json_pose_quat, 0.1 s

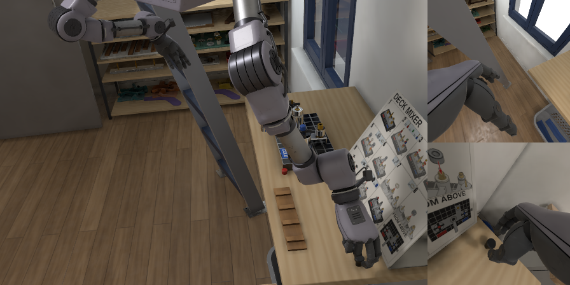R -51 -670 49, 0 -1 -100, -42 -91 1, 44, tips 15 17 124, 23 77 125, 5 76 125, -11 40 66, -27 38 59. L 158 250 218, 9 -53 -84, -70 -63 33, 96, tips 15 12 123, 26 -105 124, 5 -106 125, -16 -106 122, -40 -102 103. Base. Camera -726 -999 867, 52 65 -56, 74 -67 -10
{"right": {"position": [-0.051, -0.670, 0.049], "rotation": [0.006, 0.976, -0.216, 0.000], "gripper": 0.044, "thumb": [0.015, 0.017, 0.124], "index": [0.023, 0.077, 0.125], "middle": [0.005, 0.076, 0.125], "ring": [-0.011, 0.040, 0.066], "little": [-0.027, 0.038, 0.059]}, "left": {"position": [0.158, 0.250, 0.218], "rotation": [0.241, 0.891, -0.355, 0.146], "gripper": 0.096, "thumb": [0.015, 0.012, 0.123], "index": [0.026, -0.105, 0.124], "middle": [0.005, -0.106, 0.125], "ring": [-0.016, -0.106, 0.122], "little": [-0.040, -0.102, 0.103]}, "base": [0.000, 0.000, 0.000]}

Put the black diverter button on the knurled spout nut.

{"right": {"position": [-0.052, -0.669, 0.045], "index": [0.023, 0.076, 0.125], "ring": [-0.012, 0.041, 0.065]}}
